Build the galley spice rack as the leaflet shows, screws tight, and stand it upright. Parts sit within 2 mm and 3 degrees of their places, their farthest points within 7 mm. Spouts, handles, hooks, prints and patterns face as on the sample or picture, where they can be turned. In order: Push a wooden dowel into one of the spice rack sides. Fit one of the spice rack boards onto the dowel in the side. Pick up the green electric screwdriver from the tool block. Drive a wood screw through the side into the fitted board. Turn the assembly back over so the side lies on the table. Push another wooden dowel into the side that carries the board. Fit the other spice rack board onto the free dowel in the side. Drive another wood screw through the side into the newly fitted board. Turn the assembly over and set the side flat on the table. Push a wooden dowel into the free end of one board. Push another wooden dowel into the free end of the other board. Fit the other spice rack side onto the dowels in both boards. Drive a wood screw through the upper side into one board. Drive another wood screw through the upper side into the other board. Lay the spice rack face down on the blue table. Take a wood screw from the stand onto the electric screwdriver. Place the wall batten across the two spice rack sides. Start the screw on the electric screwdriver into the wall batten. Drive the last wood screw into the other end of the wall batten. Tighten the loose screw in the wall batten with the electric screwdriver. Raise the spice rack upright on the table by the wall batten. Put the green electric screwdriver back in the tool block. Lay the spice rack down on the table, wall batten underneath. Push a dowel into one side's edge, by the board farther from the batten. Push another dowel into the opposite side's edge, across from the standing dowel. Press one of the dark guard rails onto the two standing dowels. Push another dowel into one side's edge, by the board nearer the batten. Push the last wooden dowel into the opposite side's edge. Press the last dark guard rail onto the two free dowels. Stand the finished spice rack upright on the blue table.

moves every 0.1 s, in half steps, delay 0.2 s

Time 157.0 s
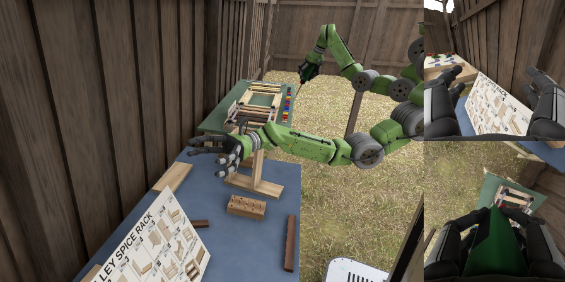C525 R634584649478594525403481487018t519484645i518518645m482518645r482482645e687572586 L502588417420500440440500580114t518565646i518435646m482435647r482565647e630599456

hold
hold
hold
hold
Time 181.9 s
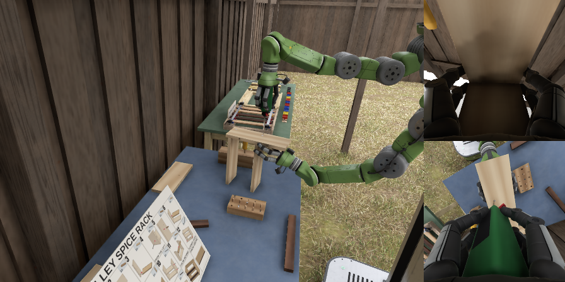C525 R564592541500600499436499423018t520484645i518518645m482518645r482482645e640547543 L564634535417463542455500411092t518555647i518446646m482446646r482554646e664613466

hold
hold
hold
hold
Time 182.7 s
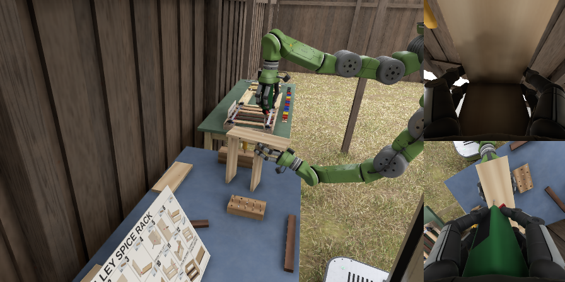C525 R564590541500600499436499424018t520484645i518518645m482518645r482482645e640546543 L564633535417463542455501411092t519555647i518446646m482446646r482554646e664613466

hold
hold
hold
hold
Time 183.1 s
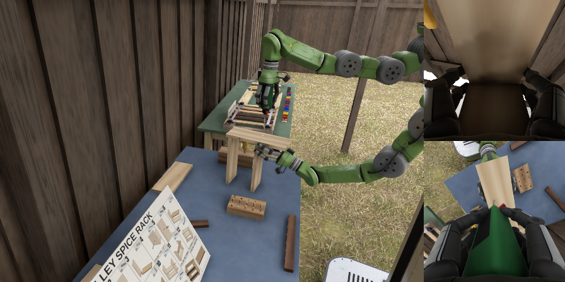C525 R564590541500600499436499424018t520484645i518518645m482518645r482482645e640546543 L564633535417463542455501411092t518555647i518446646m482446646r482554646e664613466

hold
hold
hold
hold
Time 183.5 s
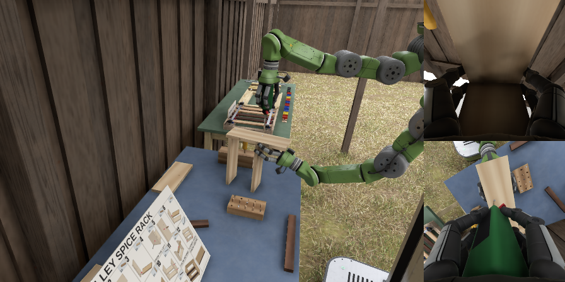C525 R564590541500600499436499423018t520484645i518518645m482518645r482482645e640546543 L564634535417463542455500411092t518555647i518446646m482446646r482554646e664613466

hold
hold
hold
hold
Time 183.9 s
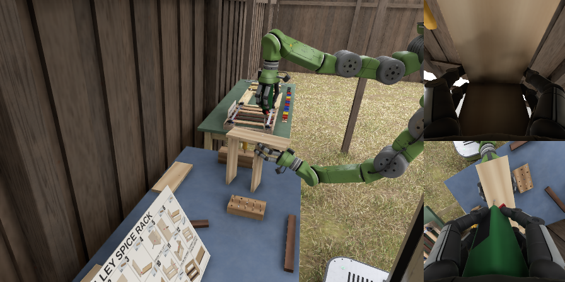C525 R564590541500600499436499424018t520484645i518518645m482518645r482482645e640546543 L564634535417463542455500411092t518555647i518446646m482446646r482554646e664613466

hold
R504480502
R502462504500502498500
R495448512502504498500
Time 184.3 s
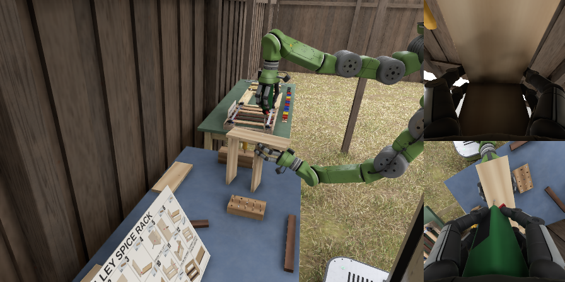C525 R564590541500600499436499424018t520484645i518518645m482518645r482482645e640546543 L564634535417463542455500411092t518555647i518446646m482446646r482554646e664613466

R490448529504506498500 L504496500
R490452557504512500500 L502480498
R498462584502516502500 L500462496
R510476606502518502500 L489442491500496502500
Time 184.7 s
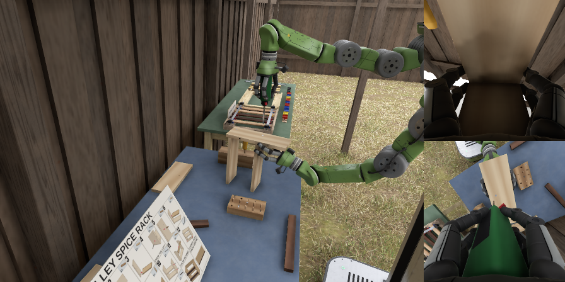C525 R562582544501600500434501425018t520484645i518518645m482518645r482482645e637536544 L564633535417463542455501411092t518555647i518446646m482446646r482554646e664613466

R523488617502518502500 L479434482500490504500
R531496620500520504500 L461434465502484506500
R533502616500520504500 L446442452502482504500
R535502610500520504500 L440446444502482504500
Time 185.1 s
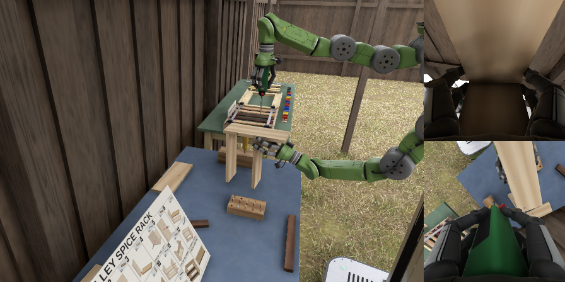C525 R563577567501600501424501435018t520484645i518518645m482518645r482482645e637532555 L560624531415464538459500409092t519555646i518446646m482446646r482554647e667613463

R534502604500520504500e518510555 L437446443502484504500e485494507
R535500592500518504500e520510549 L435446441502484504500
R536498579500516504500e519512543 L437446441502482502500e479494510
R535498566500514506500e517514535 L444452444502484502500e469494508
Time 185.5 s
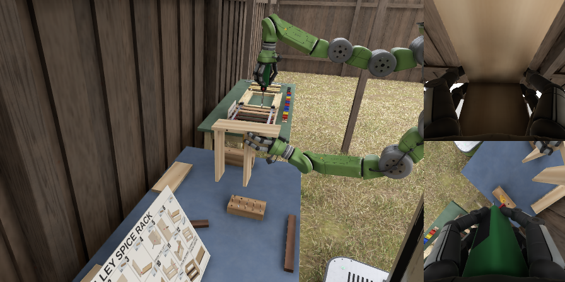C525 R569578591498600501415499447018t520484645i518518645m482518645r482482645e641536567 L546614520411463528470500405092t519555646i518446646m482446646r482554647e665612463

R532496554500512504500 L450456452500486504500
R527496538500510504500 L457460459500488504500
R522496526500508502500 L465466467502490502500
R515496513 L474474474502492502500
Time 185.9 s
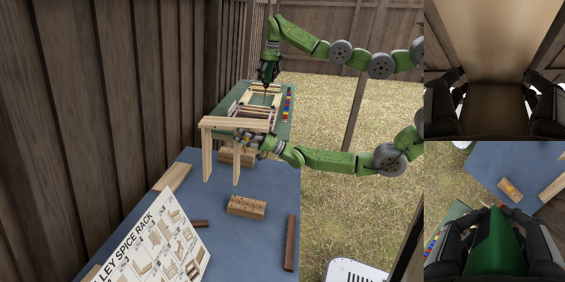C525 R574578605495600501410496456018t520484645i518518645m482518645r482482645e646539575 L534605508409463518480500402092t519555646i518446646m482446646r482554647e660610464

L482478479500494502500
L493486488
L502490496
hold
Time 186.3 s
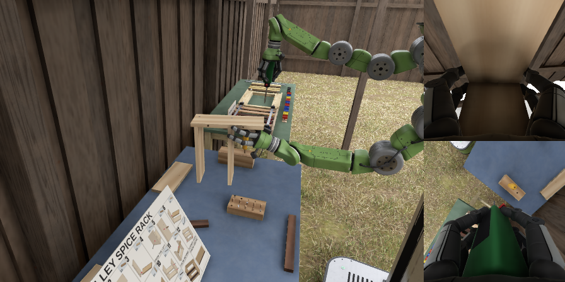C525 R576578607494600501409495458018t520484645i518518645m482518645r482482645e647540577 L528601503408464514485500401092t519555646i518446646m482446646r482554647e657609465

hold
hold
hold
L504492502
R508496499 L506492502
